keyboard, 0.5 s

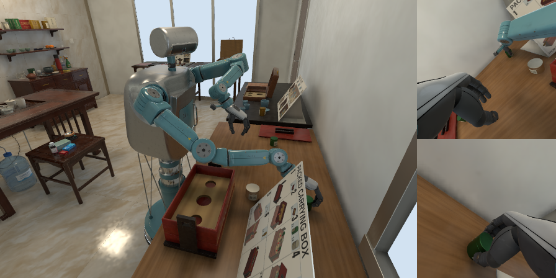R 376 625 636, 15 98 -9, 84 -18 -51, 38, tips 15 19 124, 22 72 126, 4 72 125. L 133 462 940, 0 100 1, -96 0 29, 32, tips 15 -24 124, 21 -70 125, 4 -71 126. Base. Camera 664, -1 47 88, 100 3 0

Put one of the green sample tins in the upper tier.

R> a16 r56 q1 x15
